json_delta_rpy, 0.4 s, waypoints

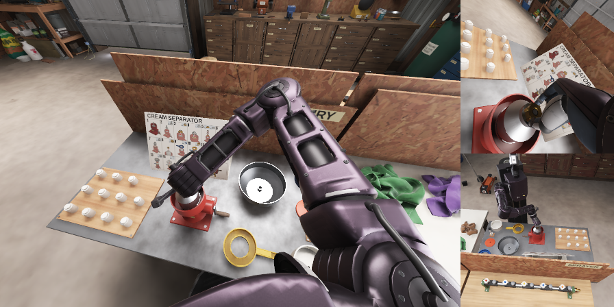R 410 53 211, 0 2 -100, 97 23 0, 13, tips 7 21 104, 12 55 106, 6 38 53, -9 36 47, -18 35 43. Base. Head -18 50. Camera 125 -24 683, 61 -20 -77, -31 -95 0

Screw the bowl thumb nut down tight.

{"arm": {"position": {"x": -0.5, "y": -1.4, "z": 0.9}, "rotation": {"roll": -0.3, "pitch": 0.0, "yaw": -0.7}, "grip": 0.35, "thumb": {"thumb_x": 2.2, "thumb_y": -13.5, "thumb_z": -0.9}, "index": {"index_x": 1.1, "index_y": 15.0, "index_z": -0.8}, "middle": {"middle_x": 0.0, "middle_y": -1.0, "middle_z": 4.0}, "ring": {"ring_x": 0.0, "ring_y": -1.0, "ring_z": 3.0}, "little": {"little_x": 0.0, "little_y": 0.0, "little_z": 2.0}}, "base": {"forward": -0.1, "left": 0.1, "turn_left": 0.0}}
